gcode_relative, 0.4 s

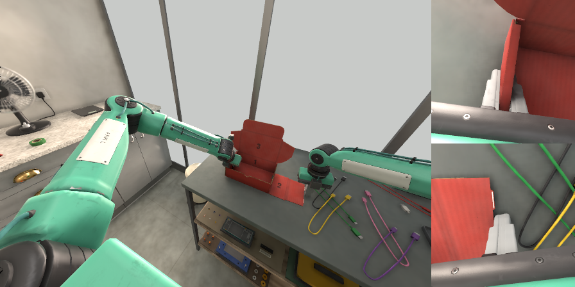R 661 -151 13, -1 -6 -100, 6 -100 6, 0. L 693 208 19, 55 -3 -83, -6 -100 -1, 9. Base. Camera 133 38 547, 74 36 -56, 44 -90 0

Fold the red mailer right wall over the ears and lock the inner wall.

T1 G91 G1 X-1.5 Y0.3 Z3.1 A0.6 B-6.4 C-0.7 S0.0
T2 G91 G1 X0.3 Y0.0 Z-0.1 A0.0 B0.0 C0.0 S0.0
